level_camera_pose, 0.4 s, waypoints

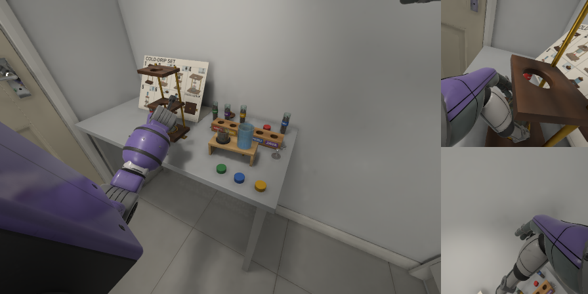R 148 -34 221, -37 14 92, 91 -15 39, 96, tips 15 -12 123, 21 106 124, 4 106 125, -13 107 122. L -248 386 660, 19 66 73, 97 0 -26, 71, tips 15 -3 124, 24 -90 126, 7 -90 125, -10 -40 62. Base. Camera 450, 0 63 78, 100 0 0
R537492305463514592591485539096t500500500i500500500m500500500r500500500 L438596415519566573597500474071t500500500i500500500m500500500r500500500 B500500500

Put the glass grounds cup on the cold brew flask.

L437596413519566573597500474072r500500503
